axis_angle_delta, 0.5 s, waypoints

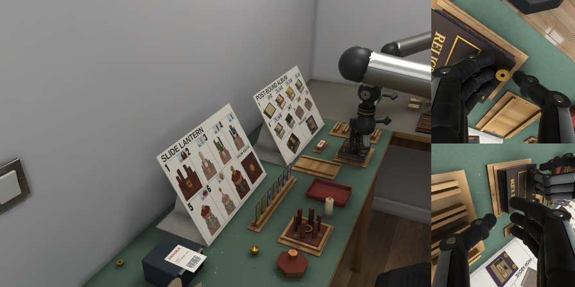R 440 -178 101, 1 71 -71, 1 71 71, 17, tips 0 -18 145, 23 17 146, 0 17 147, -23 17 147. L 413 9 55, 0 0 -100, -49 87 0, 25, tips 0 22 145, 23 -20 147, 0 -20 147, -23 -20 147. Base. Camera 213 1349 785, 47 -75 -47, -86 -51 -5

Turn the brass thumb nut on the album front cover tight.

right position: 0.0 0.0 0.0; gripper: 1.9; thumb: 0.0 0.0 0.0; index: 0.0 0.0 0.0; middle: 0.0 0.0 0.0; ring: 0.0 0.0 -0.1
left position: -0.1 0.0 0.0; rotation: 0.00 0.00 1.00 23.3; gripper: 2.5; thumb: 0.0 0.0 0.0; index: 0.0 0.0 0.0; middle: 0.0 0.0 0.0; ring: 0.0 0.0 0.0
base: 0.0 0.1 0.0
